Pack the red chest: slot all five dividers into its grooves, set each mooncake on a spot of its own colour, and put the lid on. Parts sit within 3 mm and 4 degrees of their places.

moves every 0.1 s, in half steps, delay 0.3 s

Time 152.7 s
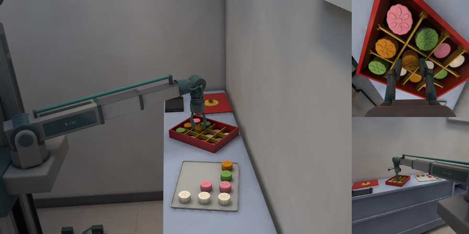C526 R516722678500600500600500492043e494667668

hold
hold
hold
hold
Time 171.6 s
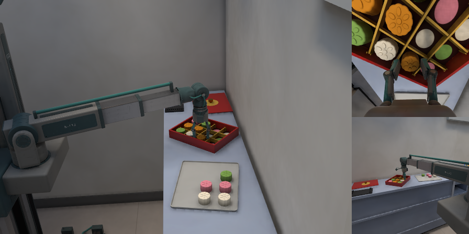C526 R518722656500600500600500492051e495666648

R496470363
R494480352
R492486346
R493490344
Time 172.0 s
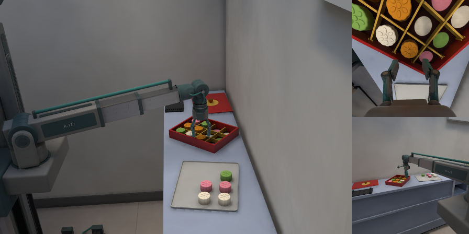C526 R518715642500600500600500492058e494660636

R493492344
R494494343
R494496343
R494498343
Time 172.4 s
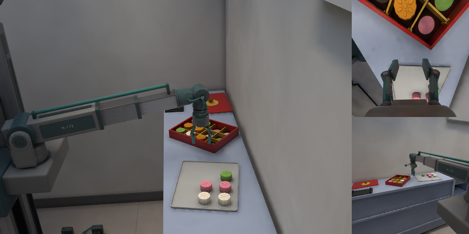C526 R517713621500600500600500491058e493658615

R493498344
R493500344
R493500344
R494504343
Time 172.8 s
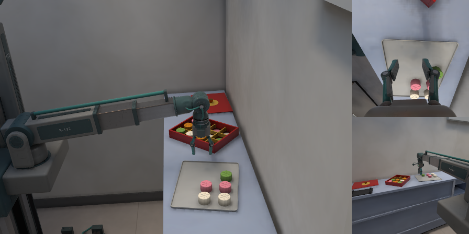C526 R516712596500600500600500492058e492658593

R493506344
R494508352
R495512361498498499500
R496514381
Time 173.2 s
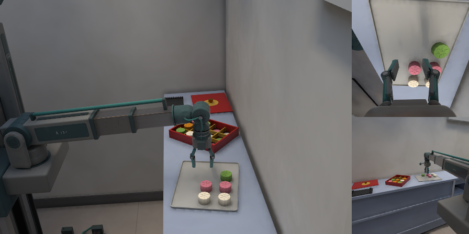C526 R515713572500600500600500492058e491658572

R496518401
R497518435
R498518462
R499514484
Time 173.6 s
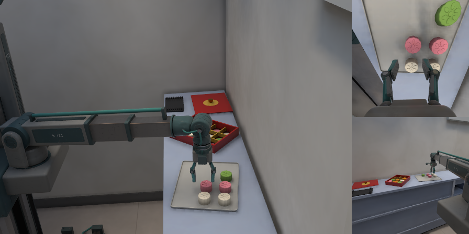C526 R515715549500600500600500492058e490660555

R499510493
hold
hold
hold
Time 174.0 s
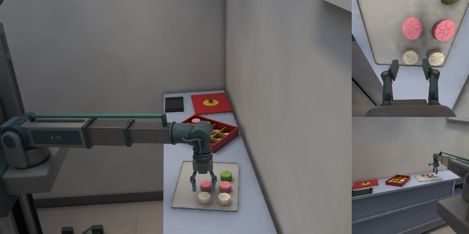C526 R514717544500600500600500492058e490662551

hold
R502512501
R502524501
R502534501
R500534500
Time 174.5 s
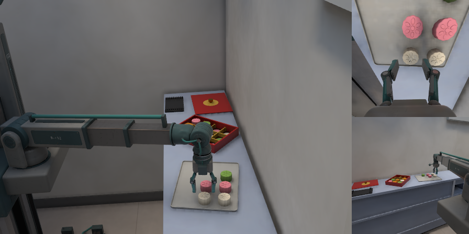C526 R514717544500600500600500492058e490663551

R500528500
R500518500
hold
R500504500
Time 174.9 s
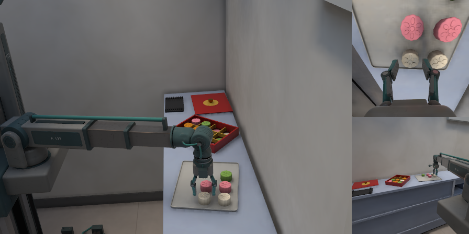C526 R514722544500600500600500492058e490667551

hold
R500502500500500500483
hold
R500500500
